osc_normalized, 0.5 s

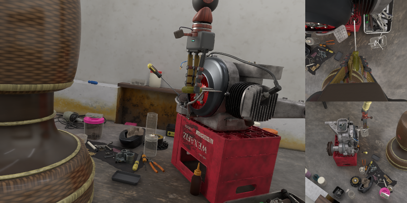R 427 -410 462, 1 0 -100, -44 -90 0, 20. Camera -237 -807 538, 74 65 -18, 67 -74 10

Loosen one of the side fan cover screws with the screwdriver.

[0.069, -0.006, -0.021, 0.000, 0.000, 0.000, 1.00]
